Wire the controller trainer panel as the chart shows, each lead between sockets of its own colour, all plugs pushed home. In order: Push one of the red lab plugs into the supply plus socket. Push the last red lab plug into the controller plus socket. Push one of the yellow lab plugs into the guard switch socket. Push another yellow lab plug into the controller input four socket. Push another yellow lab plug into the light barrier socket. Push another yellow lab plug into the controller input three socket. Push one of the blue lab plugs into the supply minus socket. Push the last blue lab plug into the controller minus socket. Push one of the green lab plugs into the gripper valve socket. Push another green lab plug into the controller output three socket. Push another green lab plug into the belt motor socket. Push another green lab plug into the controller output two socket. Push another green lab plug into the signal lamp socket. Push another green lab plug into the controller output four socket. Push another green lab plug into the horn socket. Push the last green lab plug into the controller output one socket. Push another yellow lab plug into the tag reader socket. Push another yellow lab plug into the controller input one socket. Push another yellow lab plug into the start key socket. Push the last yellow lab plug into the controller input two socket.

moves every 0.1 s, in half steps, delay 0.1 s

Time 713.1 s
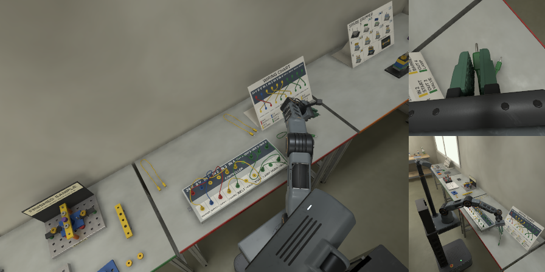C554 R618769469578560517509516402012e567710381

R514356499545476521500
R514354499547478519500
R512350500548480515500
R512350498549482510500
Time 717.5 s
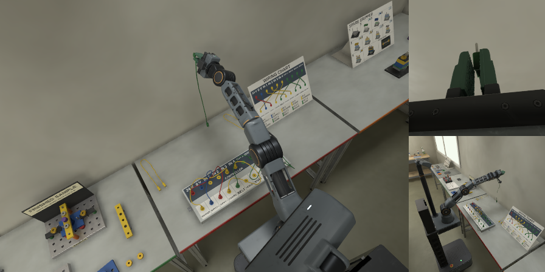C554 R472674484443502582452581465012e532698369

R523660475451500498500
R545654460451502498500
R559646451453504497500
R566636444457508499500
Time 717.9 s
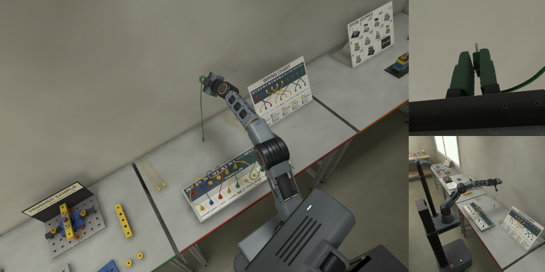C554 R476706479443529577452565440012e536690363

R567630439459510500500
R571624438460512502500
R573622440462514502500
R575618438464516501500
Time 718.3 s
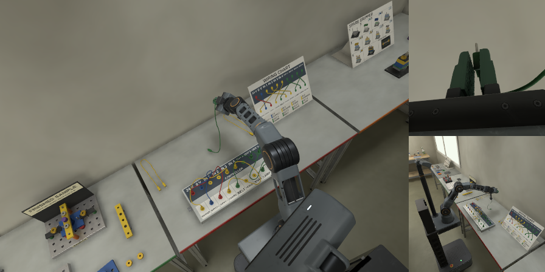C554 R489733467447550569447544427012e542683356

R575614436465518501500
R578606433467520501500
R582600430469520500500
R587590427471522500500
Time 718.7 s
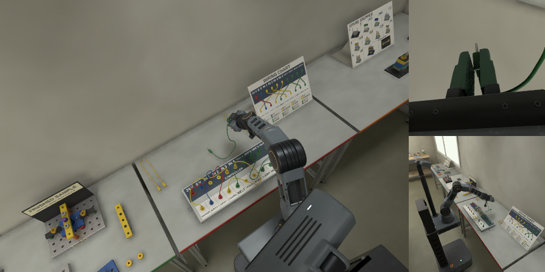C554 R505756454455565561437525426012e546681354

R590578422473524499500
R595566417475528499500
R599554414478530500500
R600540412480530500500
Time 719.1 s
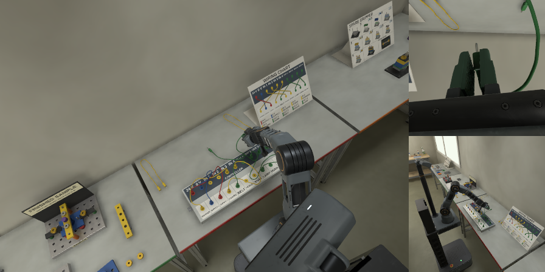C554 R523773438464576554425511435012e551678350

R600530410482532500500
R600526410484534499500
R596530411484534501500
R579548425486526503500
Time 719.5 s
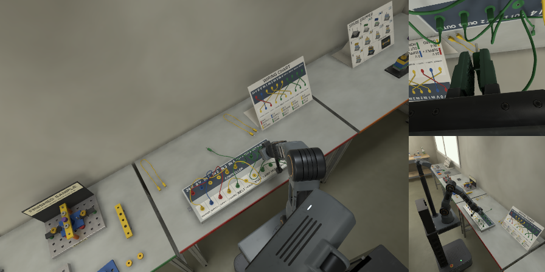C554 R544780419475583550412502453012e556674341

R554566446492516502500
R522570489
R497562525502496498500
R485542536504492497500
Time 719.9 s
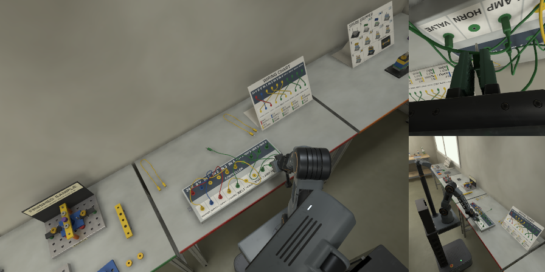C554 R556792408480586548406498465012e560675344

R489524527
R495508513502498498500
hold
hold
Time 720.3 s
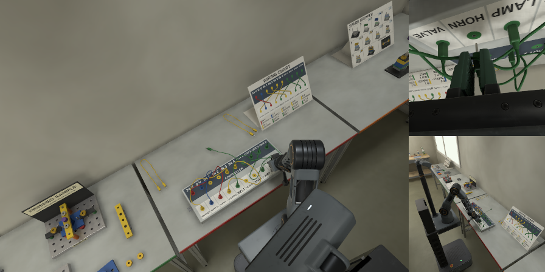C554 R554799414480585549408501461012e560680353

hold
hold
R502508500502500502500
R504516501503500504500
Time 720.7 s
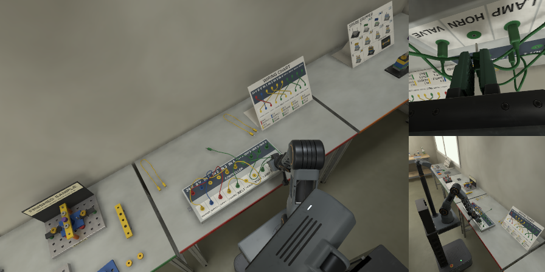C554 R553799414480585549408501461012e560680353

R504518501
R500514500
R500512500
R500512500
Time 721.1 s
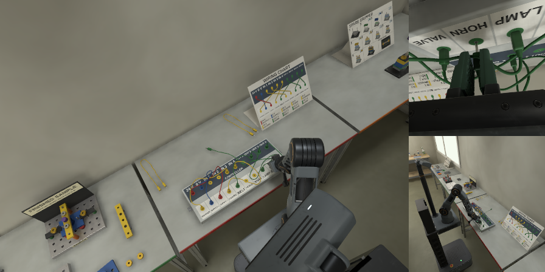C554 R554802414479584550408500461012e561682357

R500510500
hold
hold
hold
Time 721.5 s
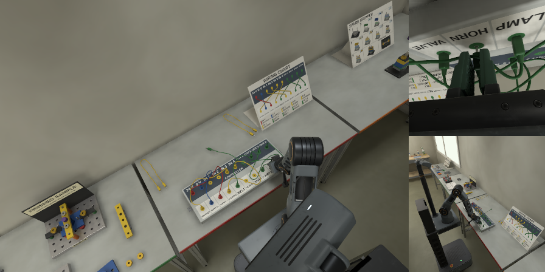C554 R554803414479584550408500461012e561683358

hold
R500510498
R500518498
R500522498
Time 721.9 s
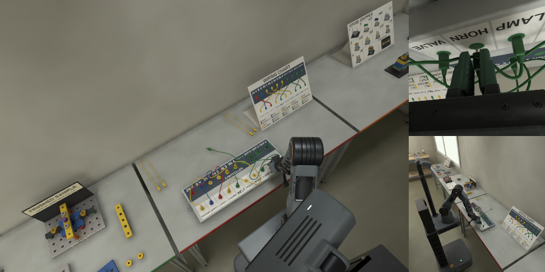C554 R554804414479584550408500461012e561683359

R500522498
hold
hold
R500512498
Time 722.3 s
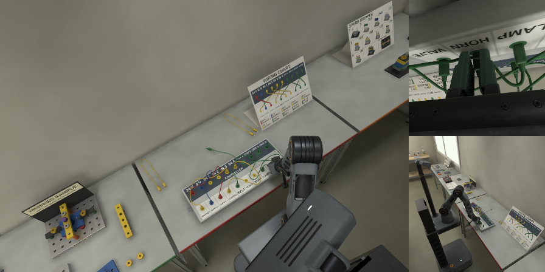C554 R554806414479583551408500461012e562685361

hold
R500500502500500500500
hold
hold
hold
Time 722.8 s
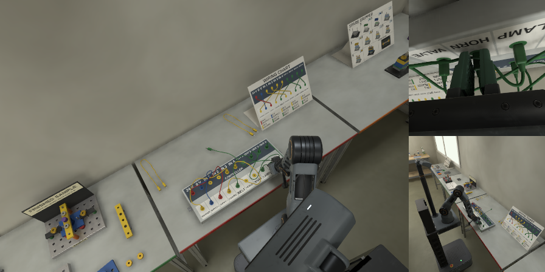C554 R554806414479583551408500461012e562685361

R500500500500500500514
R500500500500500500512
hold
hold
hold
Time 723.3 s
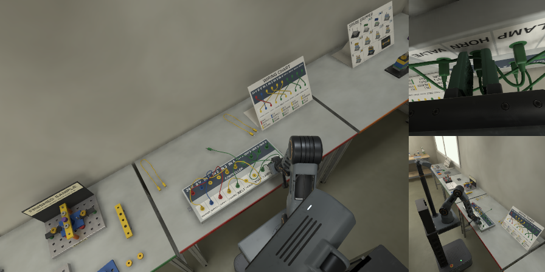C554 R554806414479583551408500461019e562685361

hold
R500500500500500500508
R499484496498500500500
R500460488497500505500
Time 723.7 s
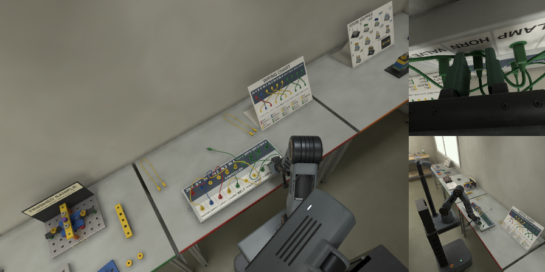C554 R554806414479583551408500461024e562685361

R499432484499504506500
R496412482500510510500
R486404493503516514500
R476406505504524520500
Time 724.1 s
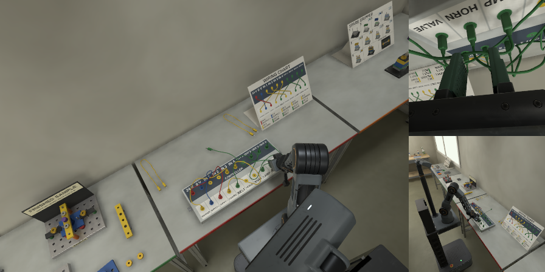C554 R553791411476582551406495465032e561677348

R459416519502530530500
R445426530502534538500
R436438538501536543500
R432446538497536546500
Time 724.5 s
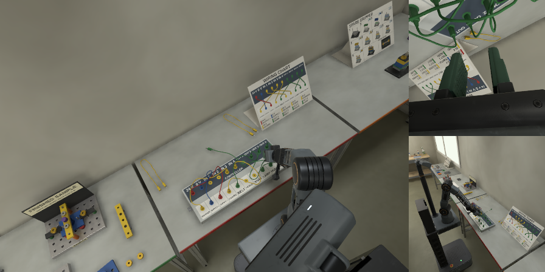C554 R544774415470575559405474486032e557671333

R432454536493532546500
R433462534489530547500
R435474534485530546500
R436482536483530546500
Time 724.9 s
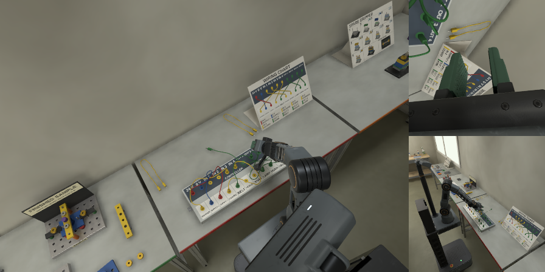C554 R530765422461567563418443510032e555671332

R438490535481530545500
R437494533479530545500
R437498533476528544500
R437500533474528544500
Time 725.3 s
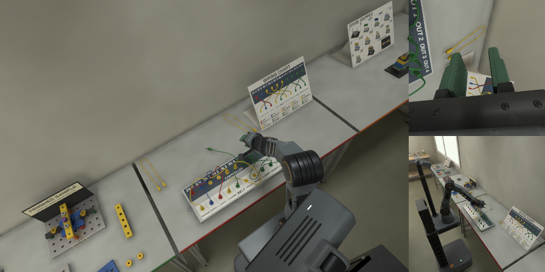C554 R517763430453563562445424535032e552673338

R439504533472528544500
R439508533472528542500
R439514533472528542500
R439518533470526541528
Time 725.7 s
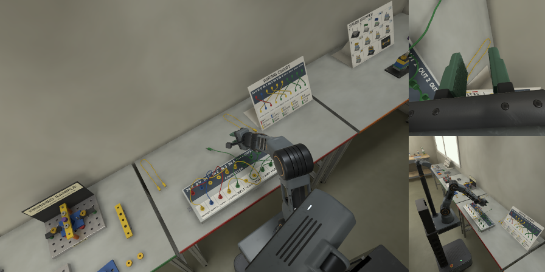C554 R504764437446559560479422558032e548676346

R441522532468526541500
R442526534467528539500
R440534535467528539500
R440542535467526537500
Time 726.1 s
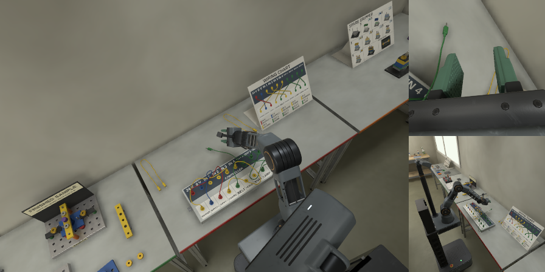C554 R491769444440556558514437576048e542683355

R442550534465526538500
R442556534463526538500
R443564530463526536500
R444572528464526534500
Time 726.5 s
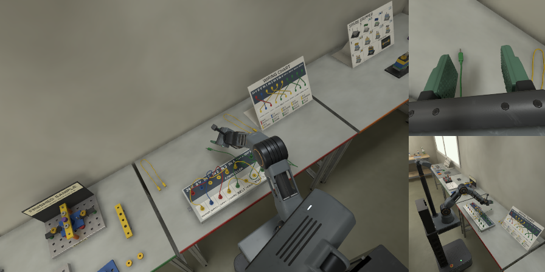C554 R478780451435553555543466584060e535693366

R451584520468524531500
R458592515471520528500
R473582510479514519500
R487562505490506510500
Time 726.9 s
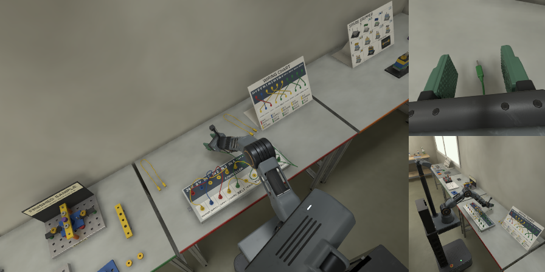C554 R468797455432551553560496580060e527709375

R498534500
hold
hold
hold
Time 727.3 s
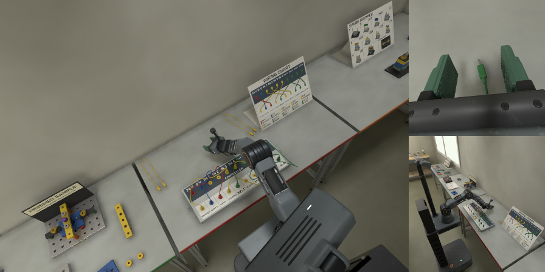C554 R467803456432551552561500579060e525716378

R502514498500492498461
R504526497498484498500
R505534497498480500500
R505532497500480500500
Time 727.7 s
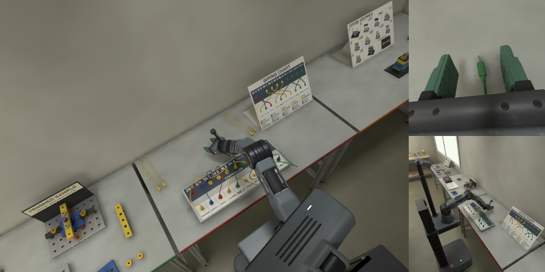C554 R468807455429552547555500584053e526718379

R504534497500488500500
R500534500
R500528500
R500520500
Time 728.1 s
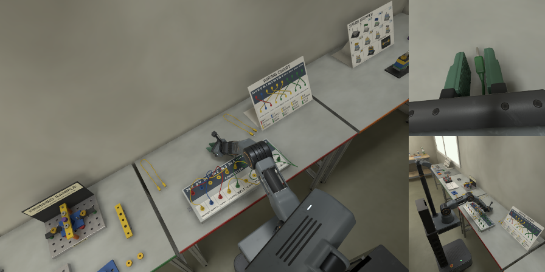C554 R468814455425552542549500587021e527724382

hold
hold
hold
hold
R502500500500500500479
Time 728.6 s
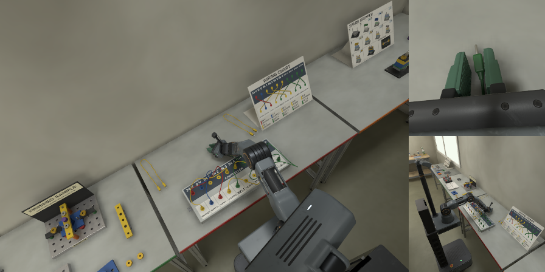C554 R468815455425552542549500587021e527726383

R504500497
R504500497
hold
hold
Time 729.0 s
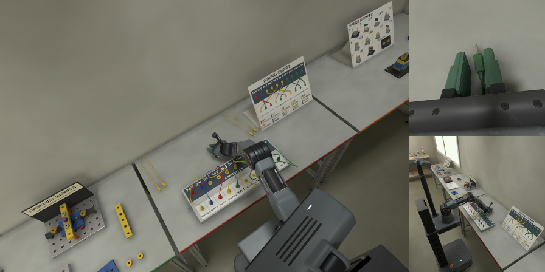C554 R469815455425552542549500587018e527726383

hold
hold
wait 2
R500472500
R502440500498498498500
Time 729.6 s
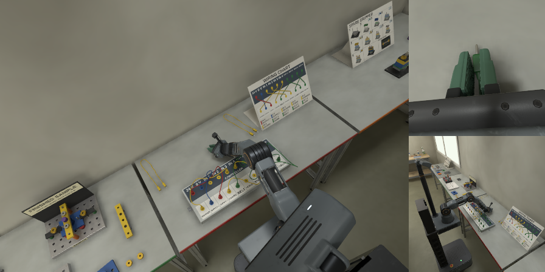C554 R469815455425552542549500587012e527726383

R507416494493498493500
R516416489485500489500
R527438484480502484500
R537466480479504478500
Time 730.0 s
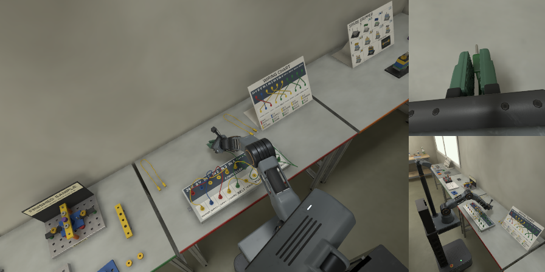C554 R470801453427557538548503588012e529713378

R543484481479506476500
R543486483481506475500
R543486483481508475500
R541486481481508477500
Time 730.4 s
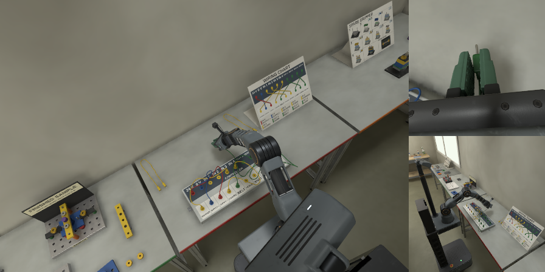C554 R478795449439573531552508585012e532704374

R537488480477504478500
R532488479473502479500
R532490479469500476500
R532494479466500472500
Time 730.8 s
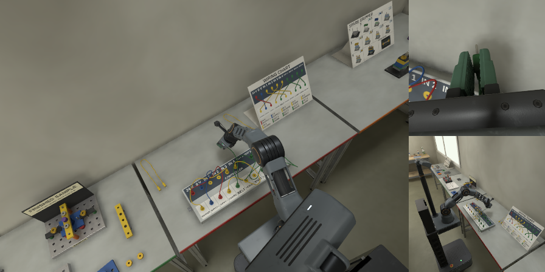C554 R486793445452585520557512581012e534700372

R532500479463498469500
R529502482462498465500
R529504484461500461500
R531502483463502457500
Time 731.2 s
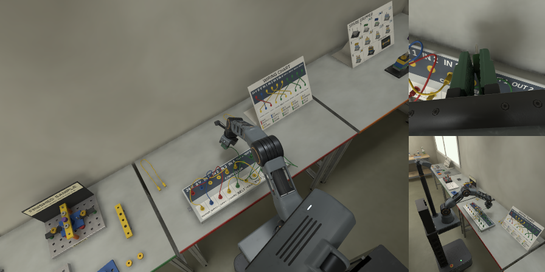C554 R493792441471596497560520578012e533703374

R534500485466504454500
R536496485470506451500
R539498482473508450500
R544504475480510451500
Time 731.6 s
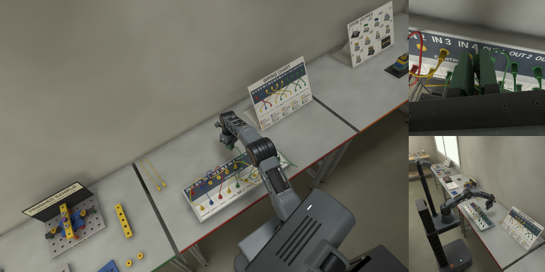C554 R500792438502596474569518571012e529713378

R552520463484510454500
R556532454488510462500
R546536456493506477500
R532530465496502491500
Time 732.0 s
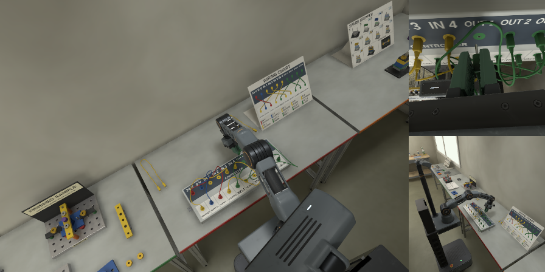C554 R510795431530587461577502564012e527718380

R516516478
hold
R500500500
hold
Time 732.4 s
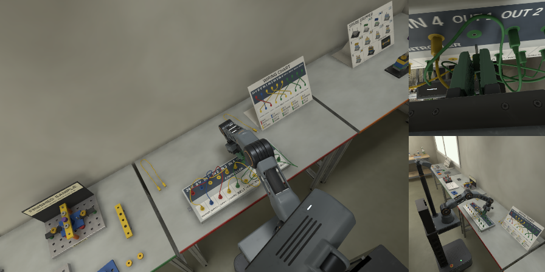C554 R515799426533585459578500563012e527716379

hold
R498510500502500502500
R498520500
R498520500
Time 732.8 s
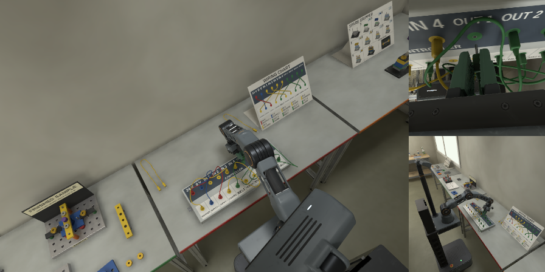C554 R514801426532586460578500563012e527716379

R498516500
R500514500
R500512500
R500508500
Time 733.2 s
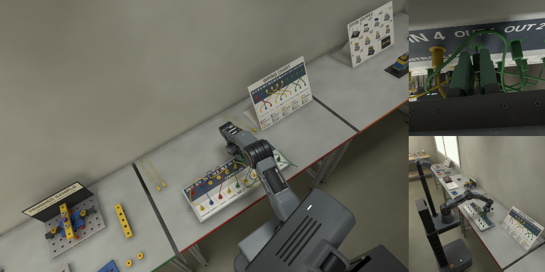C554 R514804426532586460578500563012e527718380

hold
hold
hold
R500510500
R500518500
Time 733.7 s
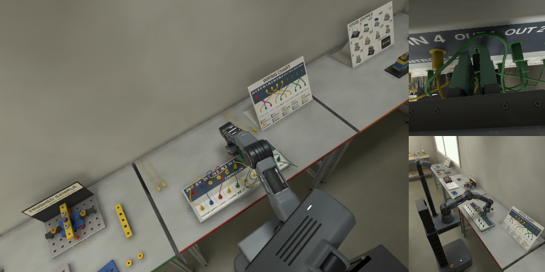C554 R514805426532586460578500563012e527718380

R500522500
R500524500
hold
R500516500
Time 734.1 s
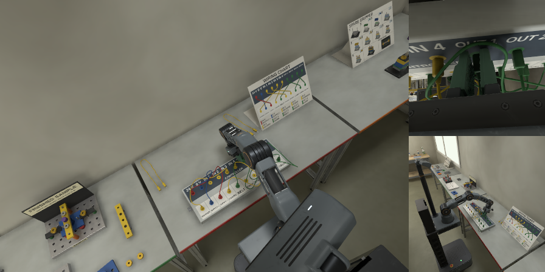C554 R514807426533585459578500563012e526721381

hold
hold
R500502502500500500500
hold
hold
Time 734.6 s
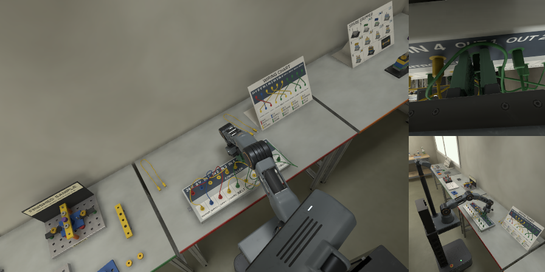C554 R514807426533585459578500563012e526721381

hold
R500500500500500500500
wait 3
R500500500500500500514
R500500500500500500512
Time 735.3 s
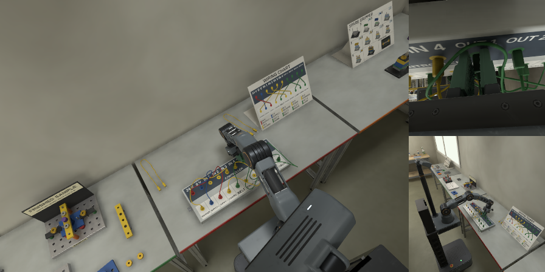C554 R514807426533585459578500563012e526721381

hold
hold
R498496502500500500507
R492480512505500503500
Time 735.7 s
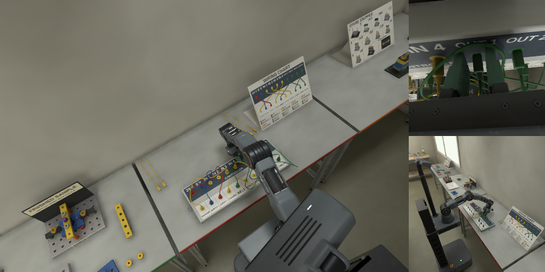C554 R514807426533585459578500563024e526721381

R484458522
R479420527
R480394524
R498384502
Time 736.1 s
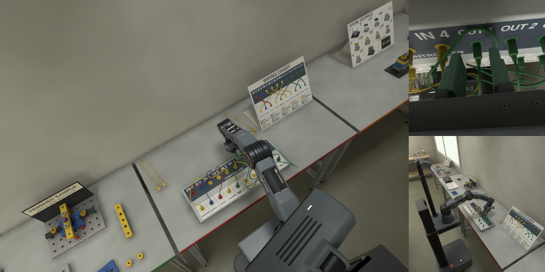C554 R511798430532586460578500563032e526719380

R516394478498500498528
R523420471
R518452478500500500500
R510478488
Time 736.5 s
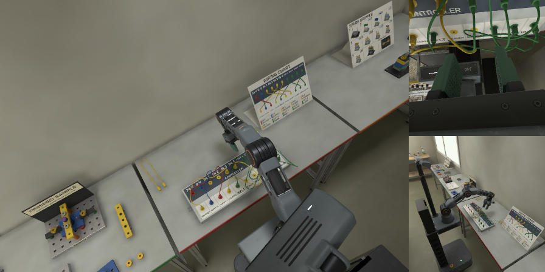C554 R513777428532586460578500563050e529707374

hold
hold
hold
hold
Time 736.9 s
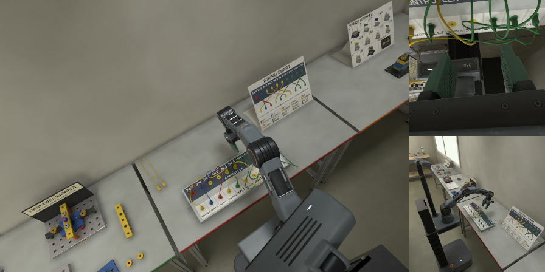C554 R514774426532586461578500563060e530703373

B501500500
B509500500
B522500500
B536500500
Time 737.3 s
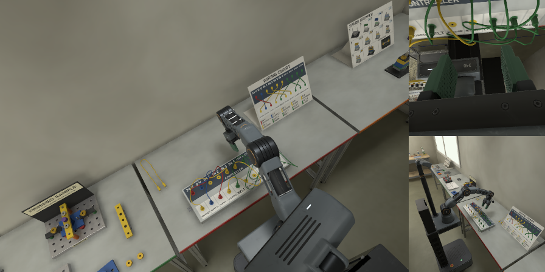C554 R513774427532586461578500563060e529703374

B547500501
B556500501
B561500501
B563500500
